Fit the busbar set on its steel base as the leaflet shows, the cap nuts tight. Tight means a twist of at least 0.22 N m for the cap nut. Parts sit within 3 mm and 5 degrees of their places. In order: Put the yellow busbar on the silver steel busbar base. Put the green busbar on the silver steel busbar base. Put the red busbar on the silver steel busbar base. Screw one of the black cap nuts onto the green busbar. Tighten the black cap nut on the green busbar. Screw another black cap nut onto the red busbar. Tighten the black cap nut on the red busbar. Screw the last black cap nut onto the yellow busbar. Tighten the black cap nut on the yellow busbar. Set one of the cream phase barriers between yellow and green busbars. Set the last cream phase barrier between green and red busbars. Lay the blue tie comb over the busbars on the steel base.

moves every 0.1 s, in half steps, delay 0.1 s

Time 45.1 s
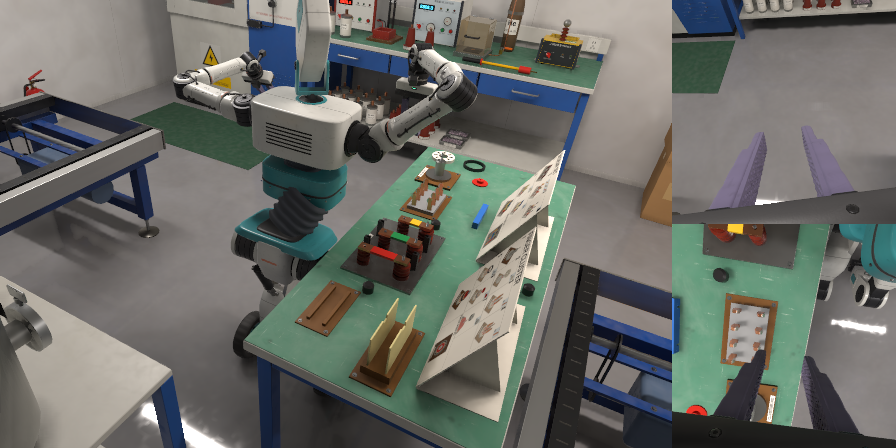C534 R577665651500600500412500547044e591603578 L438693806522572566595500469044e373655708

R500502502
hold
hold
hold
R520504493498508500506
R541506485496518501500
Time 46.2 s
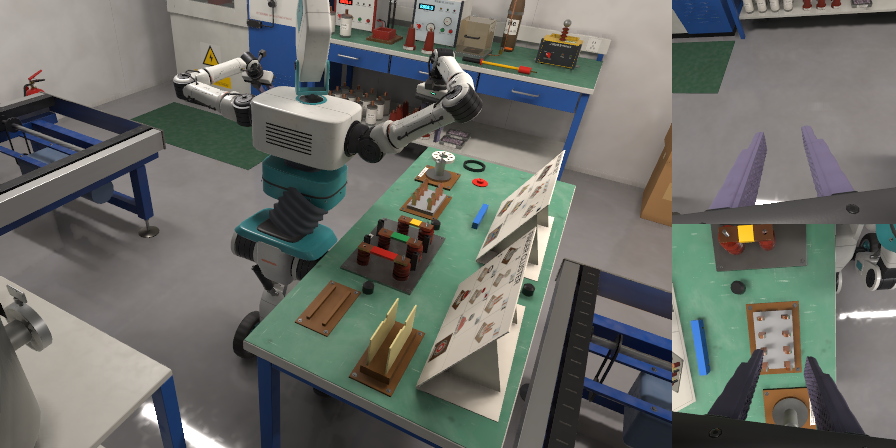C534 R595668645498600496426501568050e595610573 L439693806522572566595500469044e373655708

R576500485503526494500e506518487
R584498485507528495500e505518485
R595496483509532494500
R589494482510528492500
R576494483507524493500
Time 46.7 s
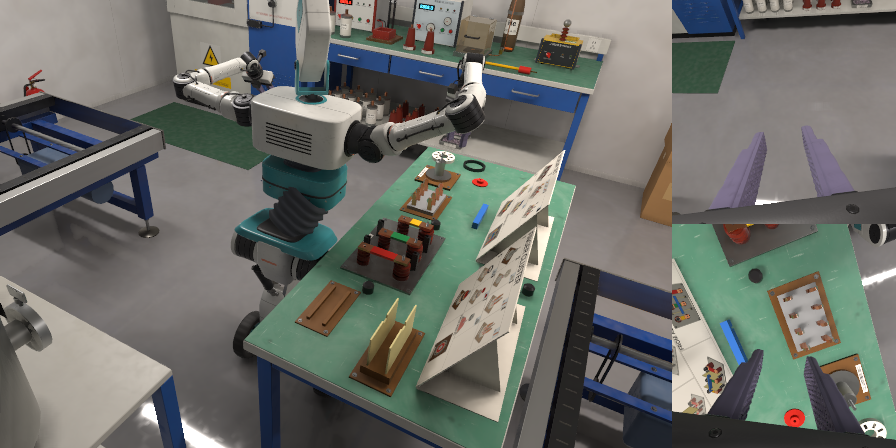C534 R621668640501600502451498587050e597617568 L439693806522572566595500469044e373655708

R583490481510526492500
R594490475512528490500
R591490472512526490500
R580488472510524490500
R579488468510522488500e496506489
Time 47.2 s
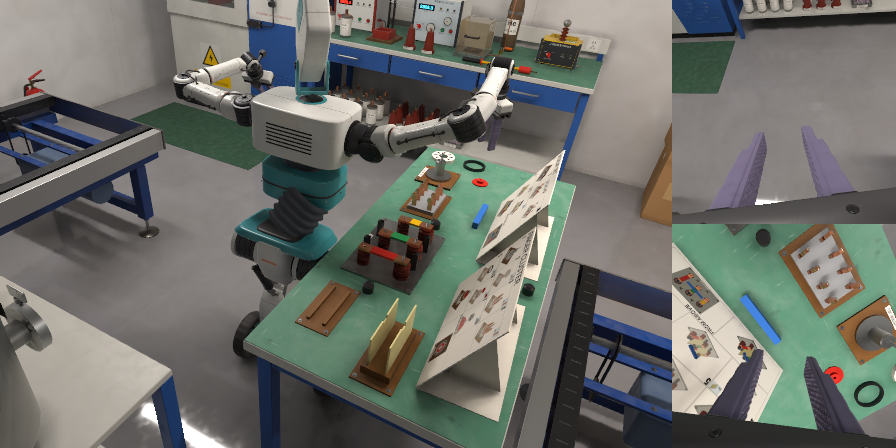C534 R642666634508599511471492595050e598621566 L439693806522572566595500469044e373655708

R583488460510524488500
R586486451510526488500
R585488446510526488500
R574488451510522488500
R562490452508520489500
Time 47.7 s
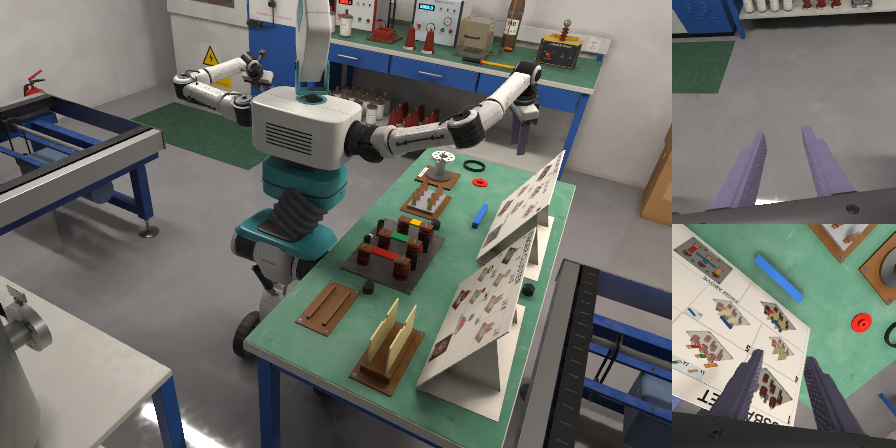C534 R666662621522596518494483598050e598624562 L438693806522572566595500469044e373655708

R564492441506522489500
R570492427506524489500
R564494426506522489500
R553498430504520491500
R548498429504520491500
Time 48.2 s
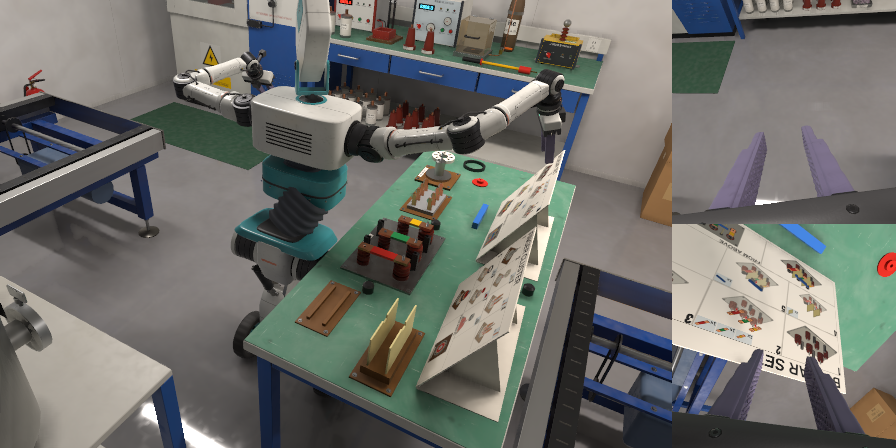C534 R683660604535592519512476596050e597627560 L439693806522572566595500469044e373655708

R545500423504520491500
R541506412501522492500
R537510407501522492500
R528510416499518494500
R518512424499516496500
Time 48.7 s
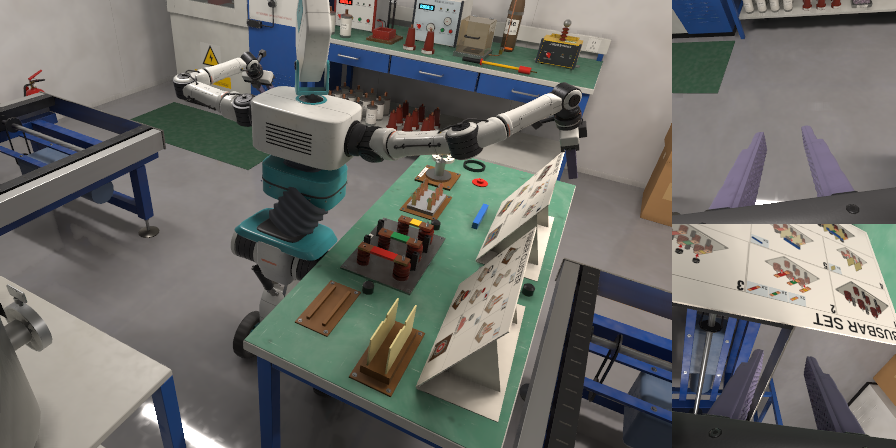C534 R693662583544589515527472592050e596629557 L438693806522572566595500469044e373655708

R513520417498516498500
R509528406496518499500
R502532413496516501500
R495532426495512503500
R487538426495510505500
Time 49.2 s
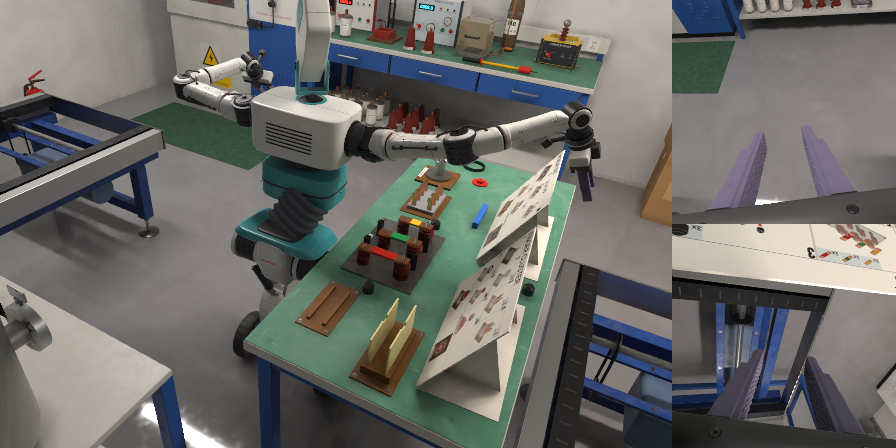C534 R696669558546589506541473587050e593633552 L438693806522572566595500469044e373655708

R480548421495510507500
R471556424496510511500
R463562434496508513500
R461560448495504515500
R459558458497502516500
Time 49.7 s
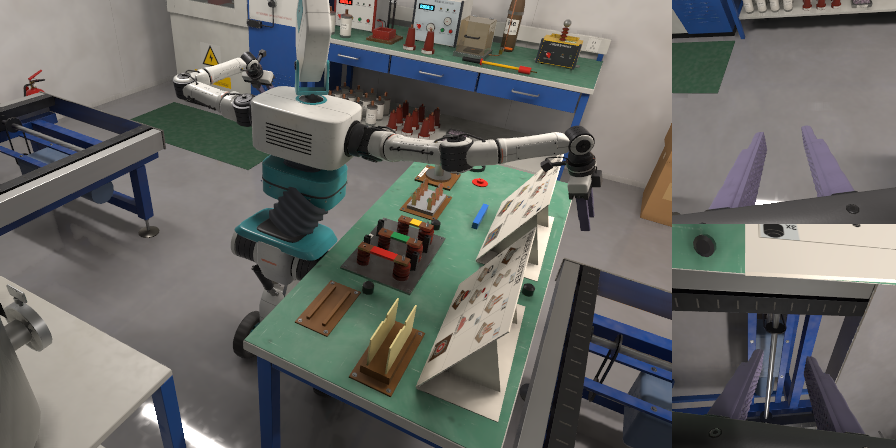C534 R689683539538592499550481585050e590637547 L439693806522572566595500469044e373655708

R450568462499502518500
R437580466498500522500
R430586473499498526500
R424586480501498529500
R425584486501496529500e490524488
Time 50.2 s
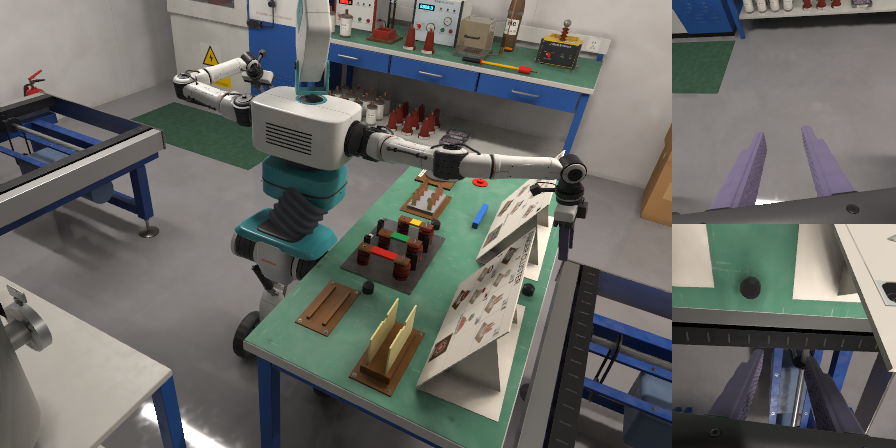C534 R675701530522598498552490585050e586640543 L438693806522572566595500469044e373655708

R427580489503496527500e494528489
R441564491502496521500
R460544495501498514500
R480520498501498508500
R494506501
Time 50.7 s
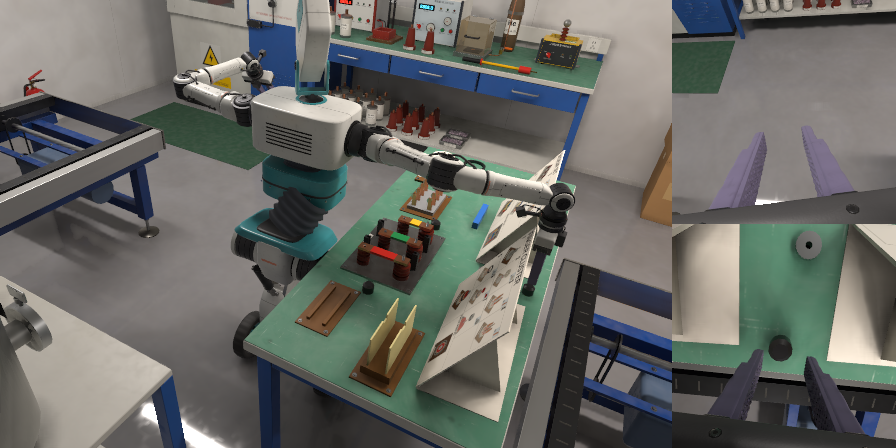C534 R658720528502600500551499586050e583646541 L438693806522572566595500469044e373655708

R498500500500500502500
R500500500
hold
R502502500
R502514498
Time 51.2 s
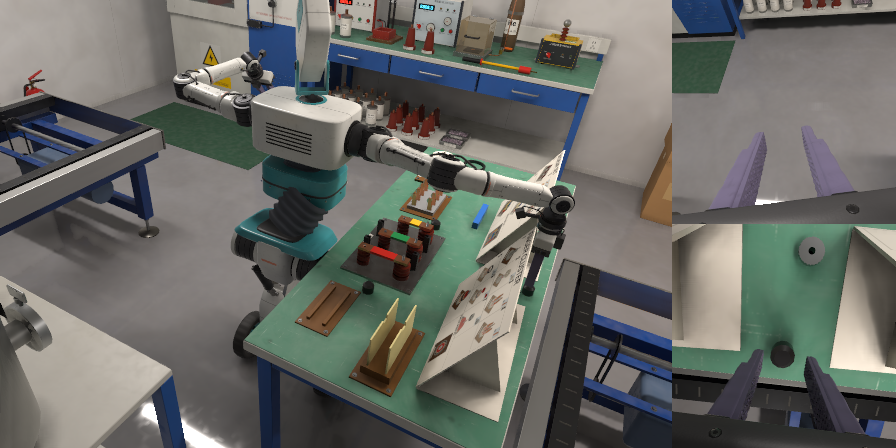C534 R658721528500600500550500586050e584646541 L438693806522572566595500469044e373655708

R503528496
R503540496
R502544498
R500538502
R500528500
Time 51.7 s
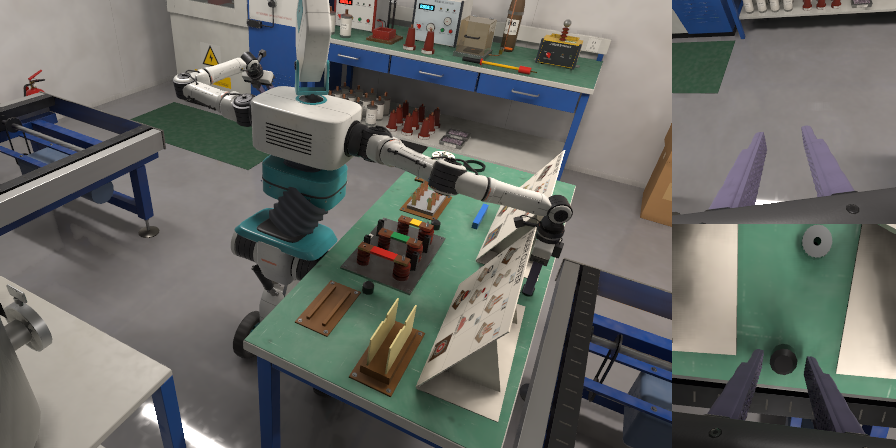C534 R658730527500600500550500586050e586650541 L439693806522572566595500469044e373655708

R500514500
hold
R500500500
R500500498500500500460
R500500500500500500460
